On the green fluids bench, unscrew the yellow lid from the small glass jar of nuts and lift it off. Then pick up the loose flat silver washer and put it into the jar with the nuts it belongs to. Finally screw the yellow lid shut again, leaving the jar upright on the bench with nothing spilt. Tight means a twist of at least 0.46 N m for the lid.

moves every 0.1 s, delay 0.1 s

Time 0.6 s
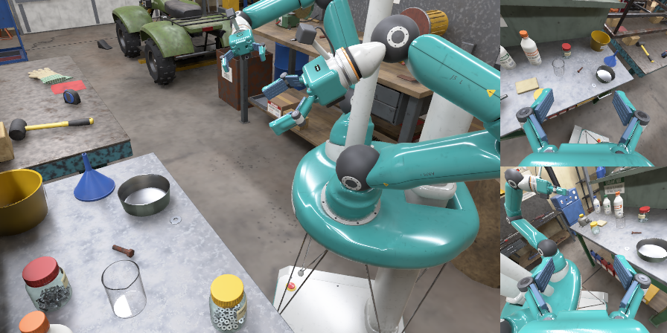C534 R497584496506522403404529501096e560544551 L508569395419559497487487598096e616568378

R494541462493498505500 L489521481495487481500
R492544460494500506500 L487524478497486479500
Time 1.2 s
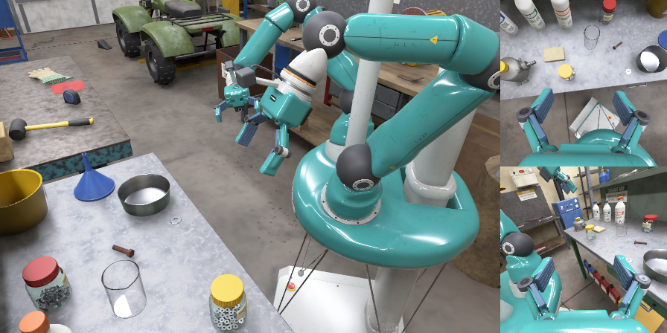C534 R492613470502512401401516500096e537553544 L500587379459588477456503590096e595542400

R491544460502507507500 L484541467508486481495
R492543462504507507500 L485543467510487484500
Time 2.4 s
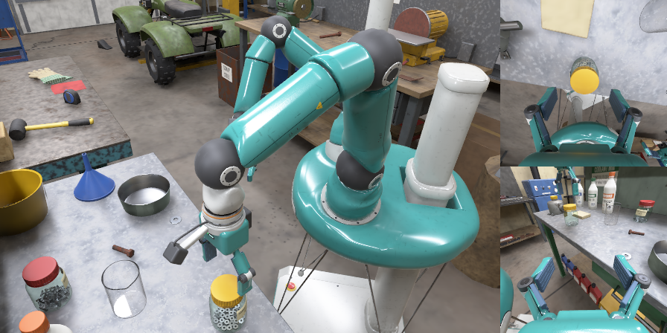C534 R487640445486521403401500515096e521565527 L490626355500600500434500575085e548542389

hold
hold
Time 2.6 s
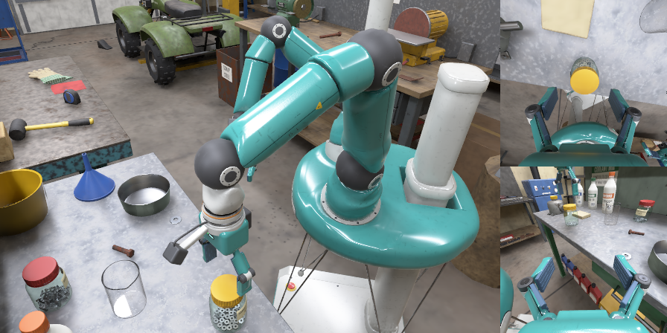C534 R487640445486521403401500515096e521565527 L490626355500600500434500575085e548542389

hold
L500498500
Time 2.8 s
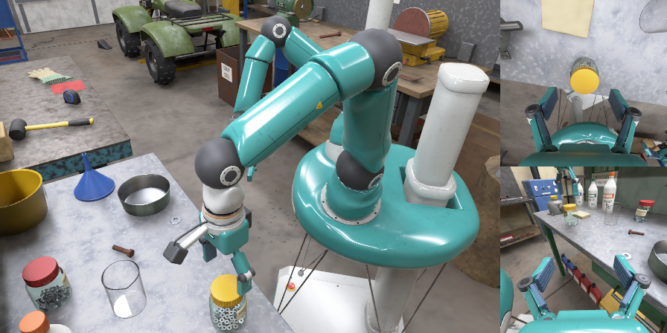C534 R487640445486521403401500515096e521565527 L490626355500600500434500575085e548542389

R500497500 L500497500
hold
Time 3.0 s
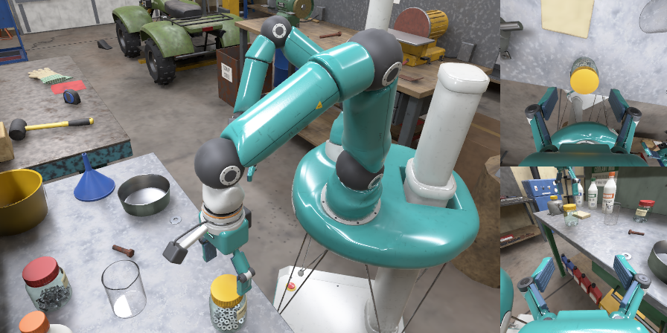C534 R487640445486521403401500515096e521565527 L490626355500600500434500575085e548542389

hold
hold
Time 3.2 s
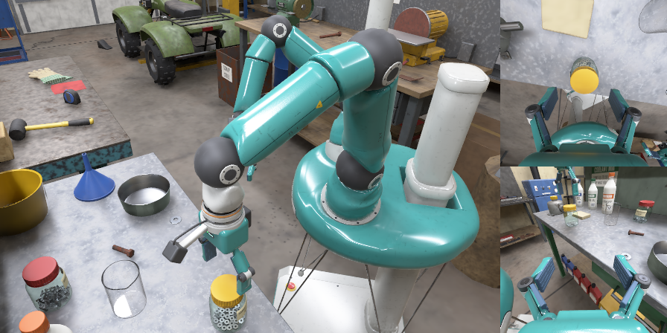C534 R487640445486521403401500515096e521565527 L490626355500600500434500575085e548542389

L501509501
R501499500 L501519502500501500494
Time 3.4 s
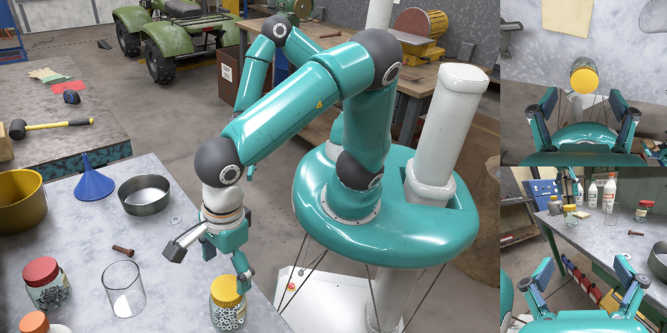C534 R487640445486521403401500515096e521565527 L490627355500600500434500575085e548542389

L501522501
L501520501500501500489
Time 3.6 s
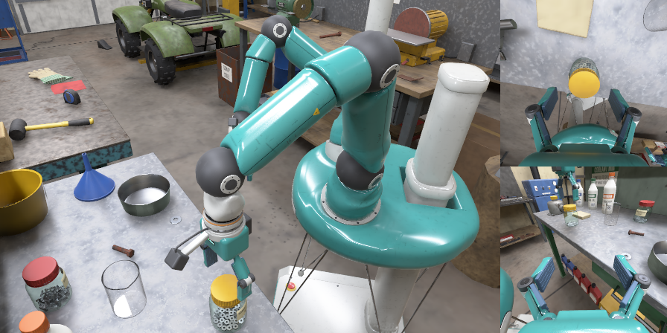C534 R487640445486521403401500515096e521565527 L490633356500600500435500576084e546543388

L501515501
L501510500
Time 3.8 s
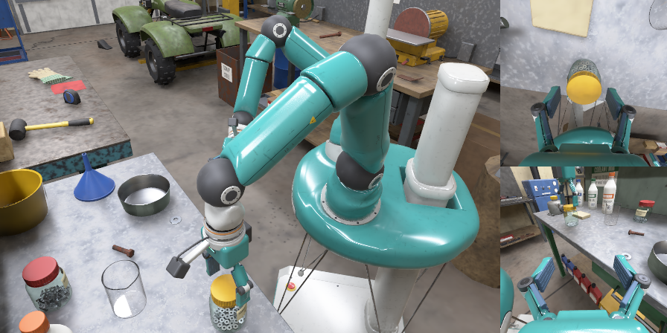C534 R487640445486521403401500515096e521565527 L490637356500600500435500576074e545544387

L500505500
L500501500
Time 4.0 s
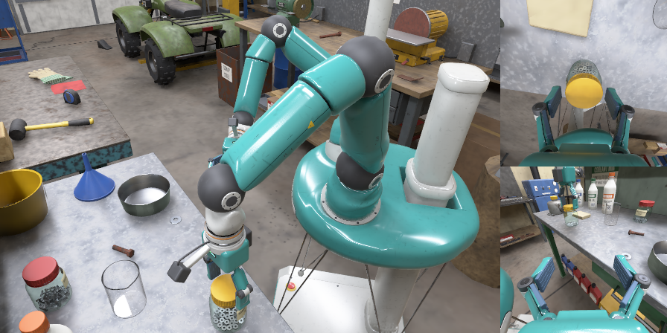C534 R487640445486521403401500515096e521565527 L490638356500600500435500576074e545544387

hold
L501499500500500500460
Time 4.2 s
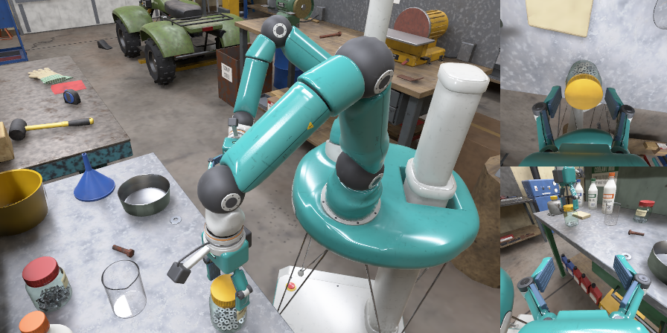C534 R487640445486521403401500515096e521565527 L490638356500600500435500576074e545544387

L501499500500500500460
L501499500500500500460
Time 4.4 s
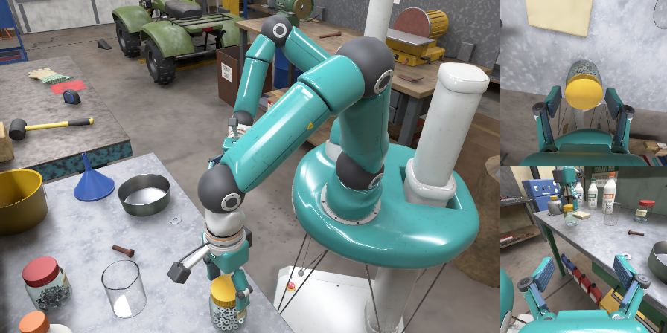C534 R487640445486521403401500515096e521565527 L490638356500600500435500576074e545544387

hold
L500499500500500500460
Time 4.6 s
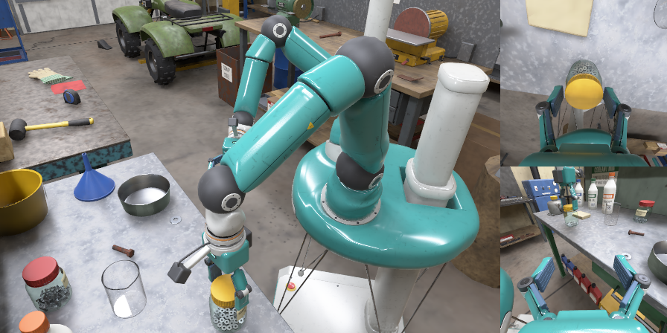C534 R487640445486521403401500515096e521565527 L490638356500600500435500576063e545544387

L500499499500500500490
L500499500500500500490
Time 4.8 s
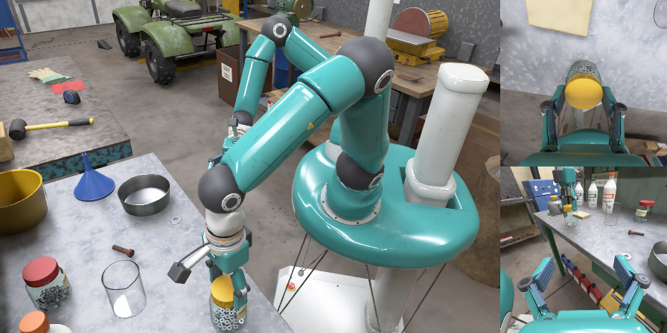C534 R487640445486521403401500515096e521565527 L490638356500600500435500576060e545544387

L500499500500500500490
hold
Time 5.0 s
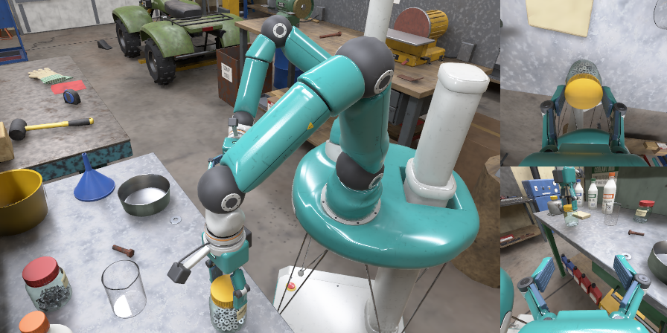C534 R487640445486521403401500515096e521565527 L490638356500600500435500576060e545544387

hold
hold
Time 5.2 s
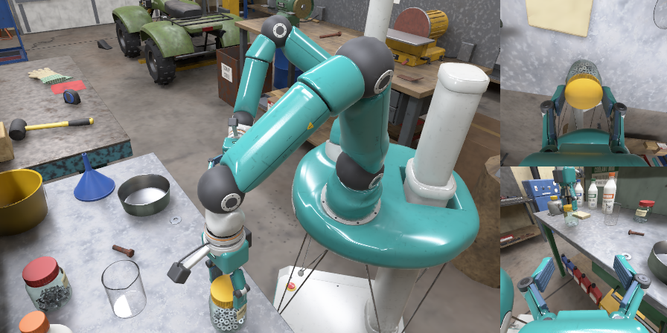C534 R487640445486521403401500515096e521565527 L490638356500600500435500576060e545544387

hold
L500485505
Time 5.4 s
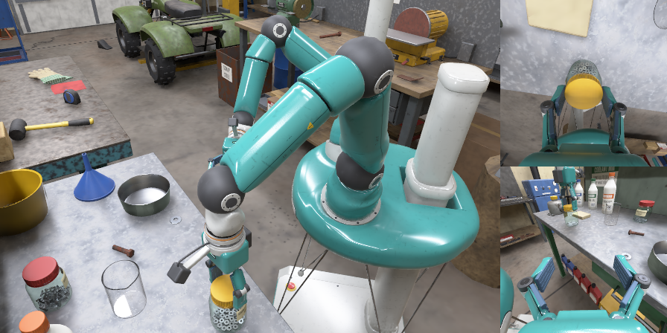C534 R487640445486521403401500515096e521565527 L490638356500600500435500576060e545544387

L500473514500501500500
L498476529500507501500
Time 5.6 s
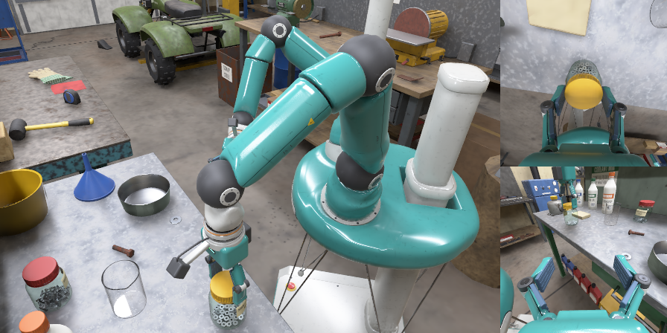C534 R487640445486521403401500515096e521565527 L490633359500600500436500577060e547542389

L497487543500514500500
L496495549500520500500
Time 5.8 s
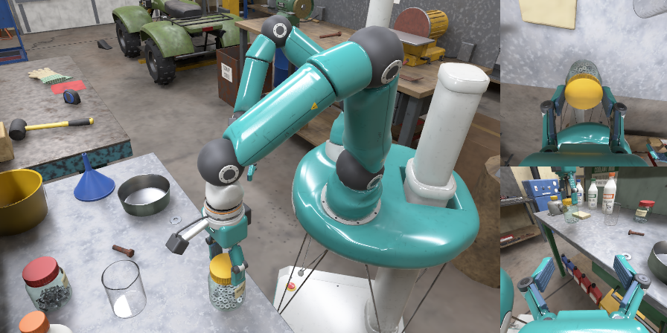C534 R487640445486521403401500515096e521565527 L489630368500600500444500583060e550541392

L496499550501523500500
L497500550501524500500
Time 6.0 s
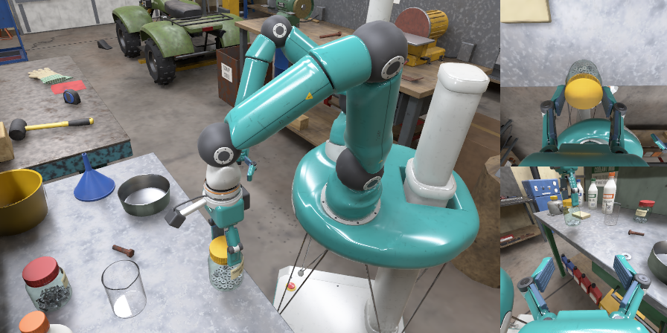C534 R487640445486521403401500515096e521565527 L488630379500600499459501591060e551540393

L497500550501524500500
L496499551501525500500
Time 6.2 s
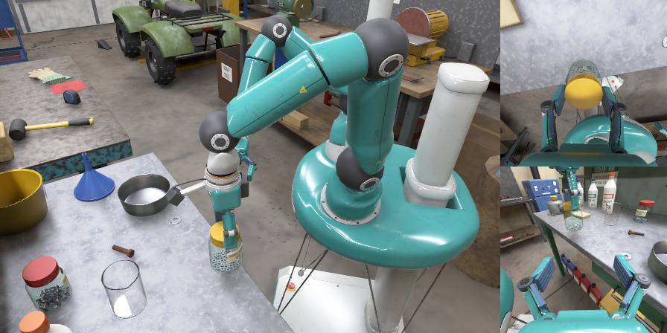C534 R487640445486521403401500515096e521565527 L488630390500600499477501597060e552539394

R500499498 L496499551501525500500
R499502486 L496500551501524500500
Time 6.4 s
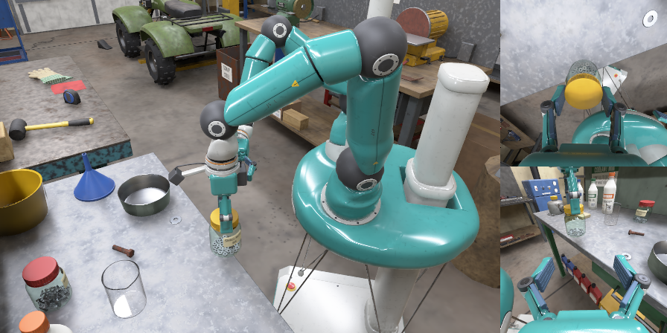C534 R487640445486521403401500515096e521565527 L487630402500600499496501600060e550539395

R497505474500500500497 L496500549501524500500
R496506468 L496500545501520500500
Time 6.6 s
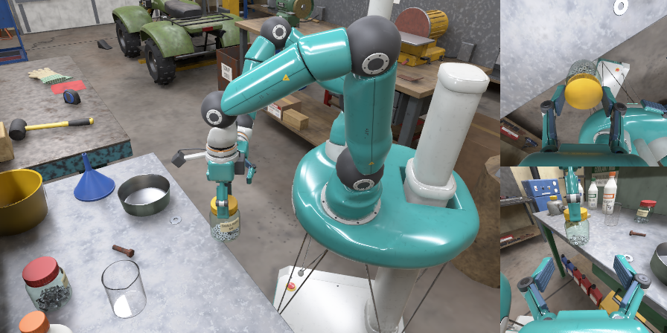C534 R486641439486521403401501515096e520567522 L486631413500600499515501599060e548539397

R496505469500500500494 L497500541501514500500
R497504475 L498499533501508500500
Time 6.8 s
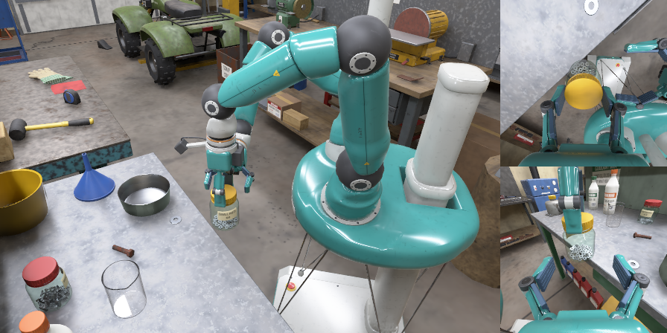C534 R485643432486521403401501514090e518569516 L485631422500600499526501597060e545539399

R498502482 L498499525
R500501490 L499499514
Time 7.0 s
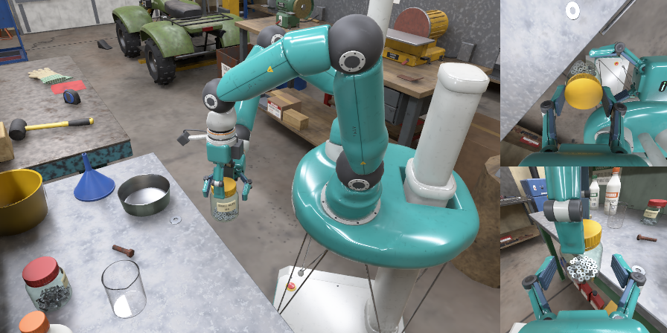C534 R484643428486521403401501514090e518570513 L485631427500600499528500596060e543539400

R501500497500500501460
R500499500500500501460
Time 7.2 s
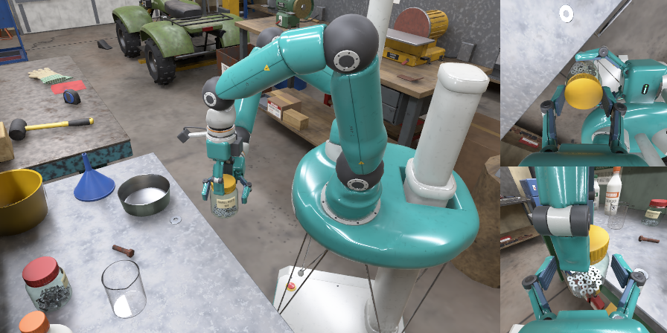C534 R484644427486521403401500514089e518570512 L485631429500600500528500596060e542539401

R500499500500500500460
R500499500500500500460
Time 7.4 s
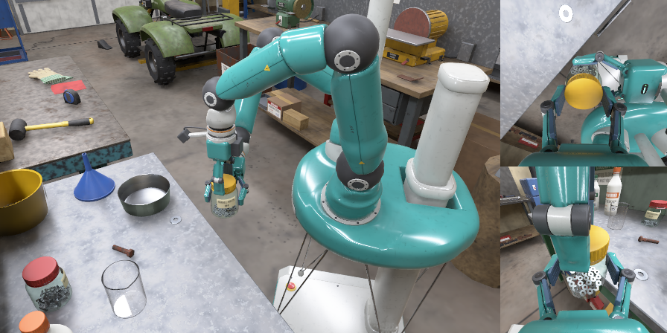C534 R484644427486520403401500514070e518570512 L485631429500600500528500596060e542539401

R501499500500500500490
R501499500500500500490 L500498500
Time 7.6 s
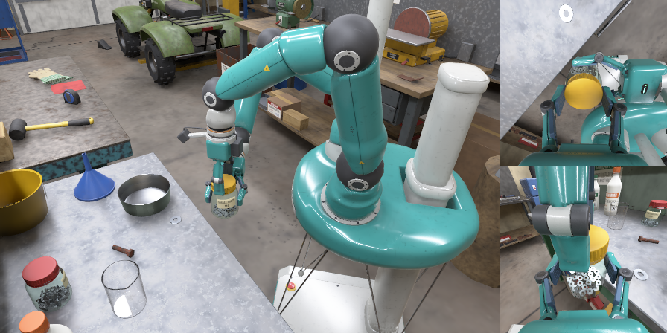C534 R484644427486520403401500514070e518570512 L485631429500600500528500596060e542539401

R501498500500500500490
hold
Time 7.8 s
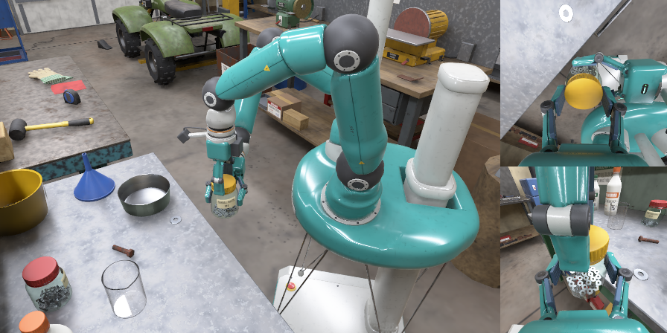C534 R484644427486521403401500514070e518570512 L485631429500600500528500596060e542539401

hold
hold
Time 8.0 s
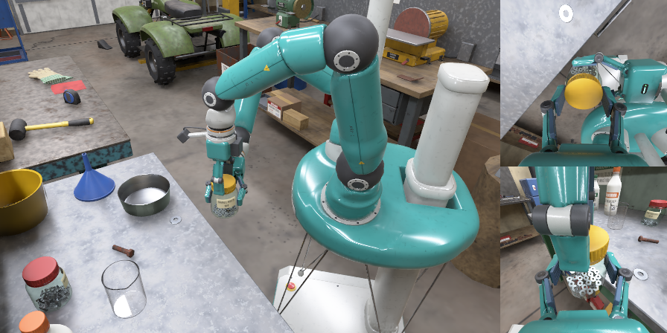C534 R484644427486521403401500514069e518570512 L485631429500600500528500596060e542539401

hold
L500499500500487501500
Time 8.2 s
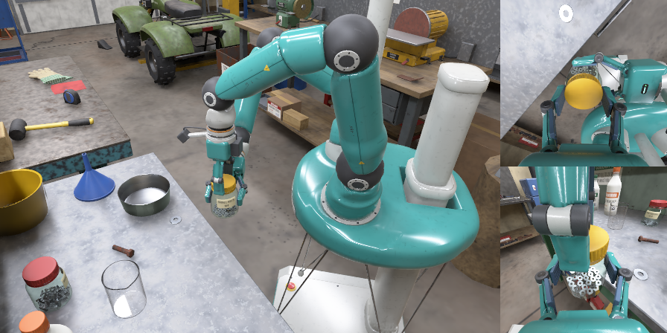C534 R484644427486521403401500514069e518570512 L485631429500600500528500596060e542539401

L500499500500471501500
L499498500500456501500
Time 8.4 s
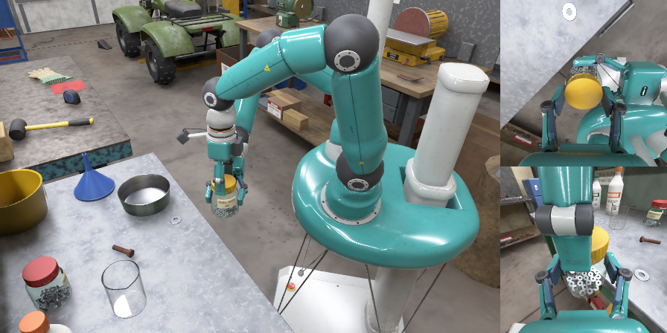C534 R485644427488521403401500512069e517570512 L485631429500600500517500599060e542539401

L499498500500447501500
L500498499500444500500
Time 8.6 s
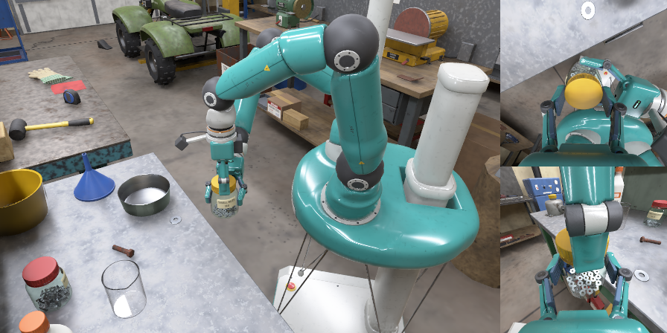C534 R484644427487521403401500513069e517570512 L485631429500600500471500596060e542539401

L500499499500444500500
L500499499500445501500
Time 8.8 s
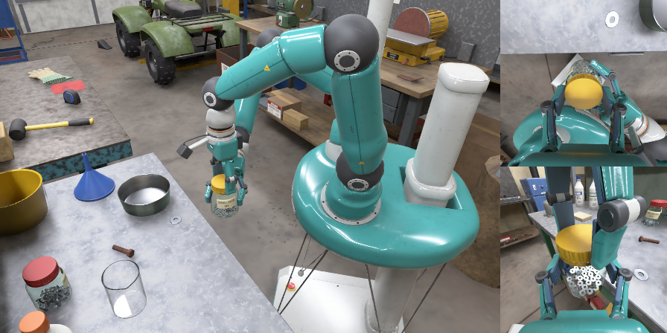C534 R484644427486521403401500514069e518570512 L485631429500600501434500575060e542539401

L500499499499445500500
L500499499499445500500
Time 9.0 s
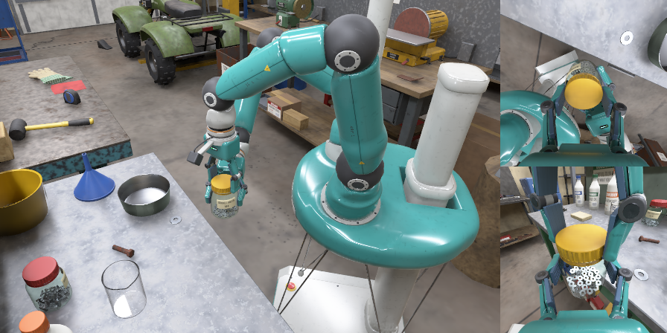C534 R484644427486521403401500514069e518570512 L485631429500600500409500542060e542539401

L500499499499445500500
L501499499500446500500
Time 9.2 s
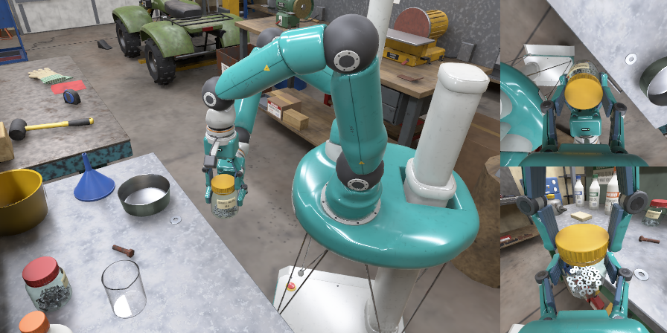C534 R484644427486521403401500514069e518570512 L485631429500600500400500502060e542539401

R500498501 L501499499500446500500
R500498501500501500500 L501499499499445500500
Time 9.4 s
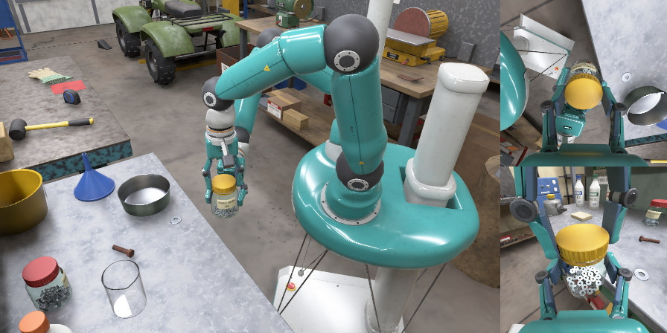C534 R485644427486521403401500514069e518570512 L484631429500600501408500462060e542539401

L501499499499445500500
L501499499500446500500
